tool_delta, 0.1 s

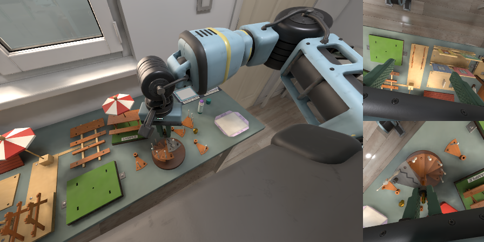R -55 362 237, 0 100 0, -100 0 4, 14. L -441 230 -56, 0 100 0, -90 0 -43, 110. Base. Head -26 51. Camera 521, 0 78 62, 100 0 0

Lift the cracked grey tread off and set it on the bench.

R500500460500500500495 L500500500 B500500500
